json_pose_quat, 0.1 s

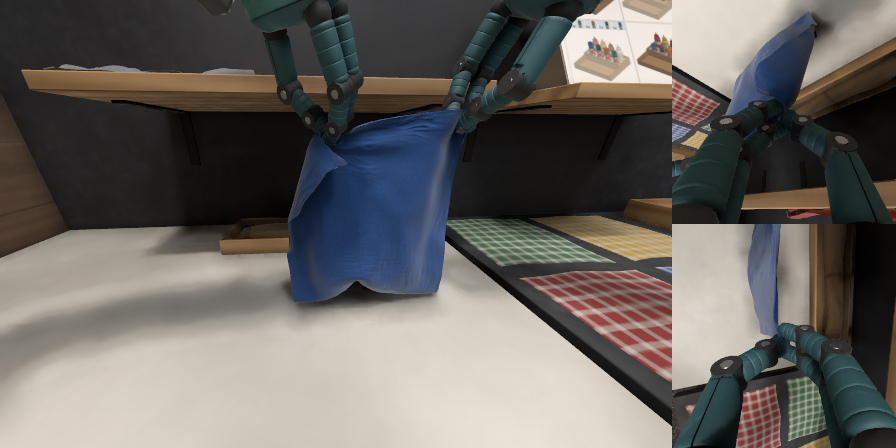R 461 -175 266, 33 28 -90, 94 0 35, 0, tips 0 -4 145, 12 2 148, -12 2 146. L 463 -22 254, 34 -27 -90, 67 75 3, 0, tips 0 5 146, 12 -7 148, -12 0 147. Base. Head -5 22. Camera 200 -8 249, 92 -8 -38, -9 -100 0
{"right": {"position": [0.461, -0.175, 0.266], "rotation": [0.025, 0.670, 0.707, 0.223], "gripper": 0.000, "thumb": [0.000, -0.004, 0.145], "index": [0.012, 0.002, 0.148], "middle": [-0.012, 0.002, 0.146]}, "left": {"position": [0.463, -0.022, 0.254], "rotation": [0.213, 0.350, 0.910, -0.068], "gripper": 0.000, "thumb": [0.000, 0.005, 0.146], "index": [0.012, -0.007, 0.148], "middle": [-0.012, 0.000, 0.147]}, "base": [0.000, 0.000, 0.000], "head": [-0.088, 0.386]}

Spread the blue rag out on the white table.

{"right": {"position": [0.452, -0.175, 0.256], "rotation": [0.015, 0.673, 0.707, 0.215], "thumb": [0.000, 0.020, 0.130], "index": [0.012, -0.019, 0.136], "middle": [-0.012, -0.017, 0.136]}, "left": {"position": [0.454, -0.022, 0.244], "rotation": [0.202, 0.348, 0.912, -0.076], "thumb": [0.000, -0.008, 0.139], "index": [0.012, 0.007, 0.142], "middle": [-0.012, 0.009, 0.142]}}
